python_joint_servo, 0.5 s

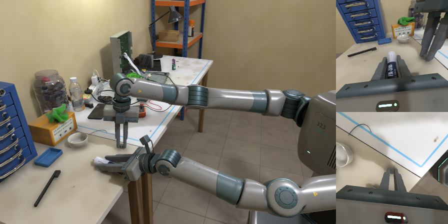R joints 92 28 -58 40 -117 107 -61, 805 -411 18, 8 -1 -100, -92 38 -8, 14. L joints 76 -18 -55 36 -133 27 3, 889 -323 18, 68 -68 -29, -71 -71 0, 37. Torso joints 368. Camera 956 366 586, -37 -80 -48, -91 42 1
right.servo_j([1.611, 0.488, -1.011, 0.695, -2.043, 1.872, -1.063])
right.gripper.move(0.014)
left.servo_j([1.334, -0.322, -0.960, 0.625, -2.317, 0.475, 0.046])
left.gripper.move(0.037)
torso.move(0.368)

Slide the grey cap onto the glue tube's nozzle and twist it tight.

right.servo_j([1.672, 0.502, -0.943, 0.696, -1.936, 1.920, -1.161])
right.gripper.move(0.011)
left.servo_j([1.346, -0.204, -0.966, 0.830, -2.228, 0.567, -0.034])
left.gripper.move(0.031)
